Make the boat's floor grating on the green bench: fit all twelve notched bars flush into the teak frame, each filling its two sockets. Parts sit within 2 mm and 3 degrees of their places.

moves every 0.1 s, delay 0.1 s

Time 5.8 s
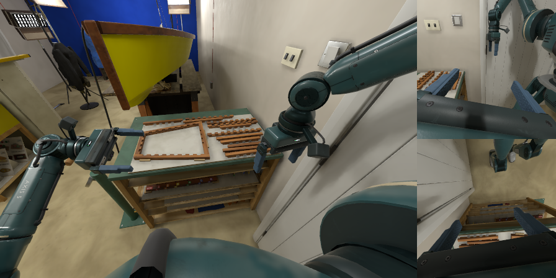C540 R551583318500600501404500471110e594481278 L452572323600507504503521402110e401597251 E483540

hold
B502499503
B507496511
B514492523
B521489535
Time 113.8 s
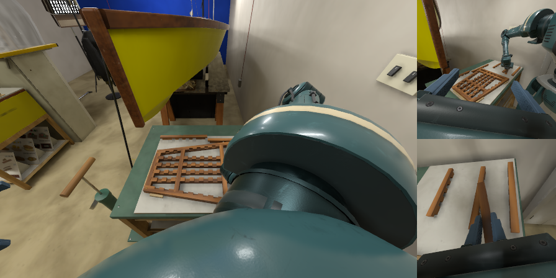C544 R560635325573565520528497404019e570554347 L407571276578507562560521423110e408596187 E447543

R446500516499482499500
R445500516499481499500
R444500515499481500500e451508509
R445501515499482500500e445498509
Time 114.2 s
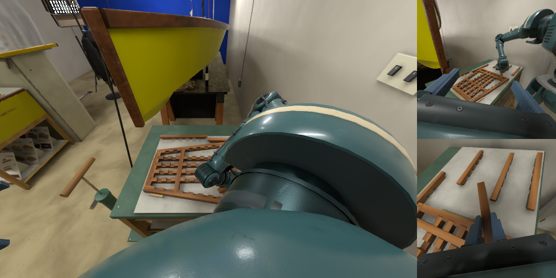C544 R536635332566565538553496416019e552564352 L407571276578507562560521423110e408596187 E447543

R444500516499482499500e444492507
R445500515499482499500e450493502
R444499514499482500500
R443500515500481500500
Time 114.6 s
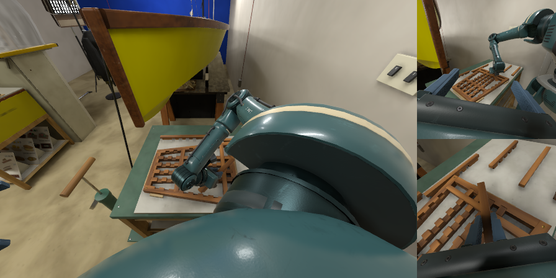C544 R512635339554565554574494433019e529562355 L407571276578507562560521423110e408596187 E447543

R444500514500481499500
R444500514499481499500
R443500514499482500500
R443500514500482500500e469492492
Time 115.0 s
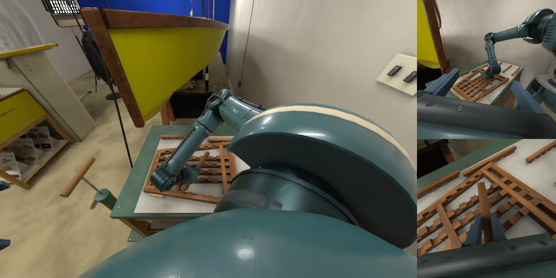C544 R487635345538565566589492456019e514561353 L407571276578507562560521423110e408596187 E447543

R443500514500481499500e470491491
R443500513499481499500e474492491
R444501513499482499500e478495491
R453503511500484500500e485502492
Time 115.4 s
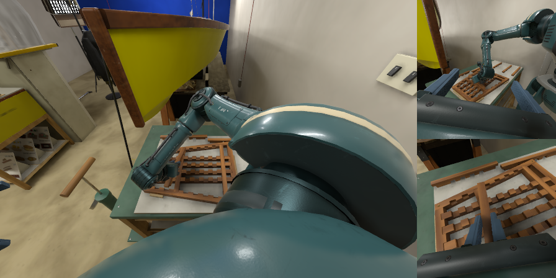C544 R463635351520565574598490482019e501558349 L407571276578507562560521423110e408596187 E447543

R464507508500488500500
R480512504500493500500
R492514501
R500511500
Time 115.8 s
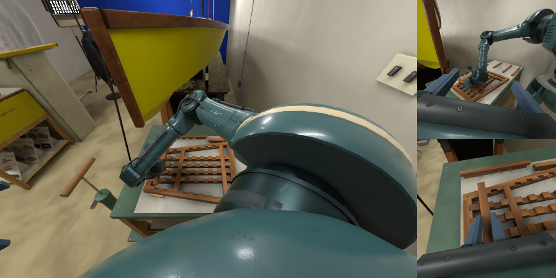C544 R446638355508564576599489499019e495559345 L407571276578507562560521423110e408596187 E447543

R501505500
hold
hold
R500501500500500501500
R500503500
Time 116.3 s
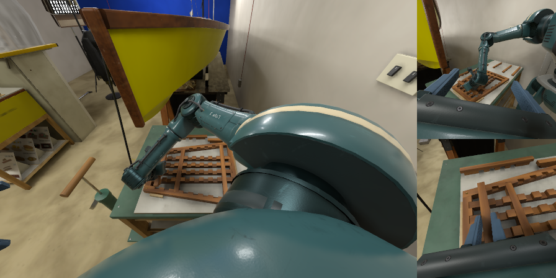C544 R446641355507564576599489500019e495561344 L407571276578507562560521423110e408596187 E447543

R500505500500500501500
R500505499
R500506499
R500507500
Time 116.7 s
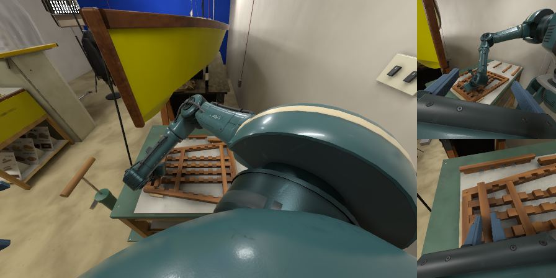C544 R446642355506564576600490500019e495562344 L407571276578507562560521423110e408596187 E447543

R500507500
R500505500
R500503500
R499502500
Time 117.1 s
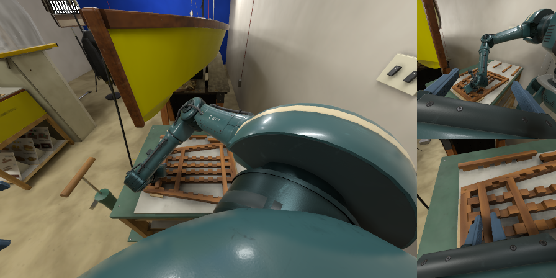C544 R446645355506564576600490500019e494564343 L407571276578507562560521423110e408596187 E447543

R499502500
R499502500
R499502500500500501500
R499502500500500502500
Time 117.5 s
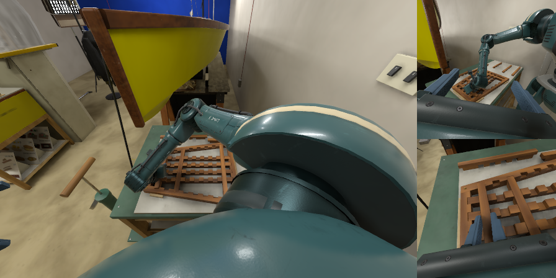C544 R446646355506565576600490500019e494564343 L407571276578507562560521423110e408596187 E447543

R500502500500500504500
R500504500500500506500
R500505500500500506500
R501504500500500505500
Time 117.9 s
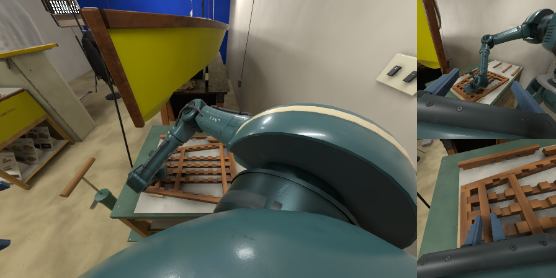C544 R446647355503565576600496500019e495565344 L407571276578507562560521423110e408596187 E447543

R500502500500500503500
hold
R500501500
hold
R500501500500500500510
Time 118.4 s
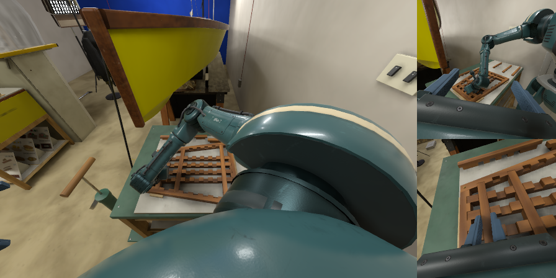C544 R446648355500565576600501500019e497566344 L407571276578507562560521423110e408596187 E447543

R500501500500500500508
R500501500
hold
R500499500
